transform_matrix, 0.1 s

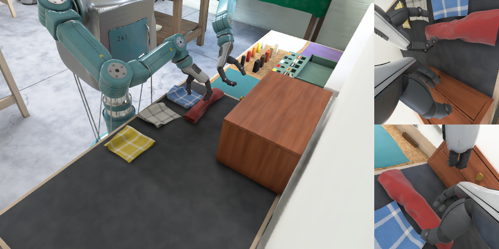R 444 72 67, 0 -2 -100, 96 28 0, 54, tips 15 13 124, 21 81 125, 4 82 125. L 553 183 143, 82 13 -56, 10 93 36, 50, tips 15 -14 124, 21 -79 125, 4 -80 125. Base. Camera 926 -669 687, -43 61 -67, 78 62 6
right matrix: -0.277 0.961 0.000 0.444 0.961 0.277 -0.016 0.072 -0.016 -0.004 -1.000 0.067; gripper: 0.054; thumb: 0.015 0.013 0.124; index: 0.021 0.081 0.125; middle: 0.004 0.082 0.125
left matrix: -0.565 0.097 0.819 0.553 0.353 0.926 0.133 0.183 -0.746 0.364 -0.558 0.143; gripper: 0.050; thumb: 0.015 -0.014 0.124; index: 0.021 -0.079 0.125; middle: 0.004 -0.080 0.125
base: 0.000 0.000 0.000

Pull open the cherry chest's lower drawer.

right matrix: -0.137 0.991 0.004 0.455 0.991 0.137 -0.006 0.093 -0.007 0.004 -1.000 0.056; thumb: 0.015 0.012 0.124; index: 0.021 0.082 0.125
left matrix: -0.457 0.145 0.878 0.556 0.438 0.896 0.080 0.207 -0.774 0.421 -0.473 0.142; thumb: 0.015 -0.015 0.124; middle: 0.004 -0.079 0.125
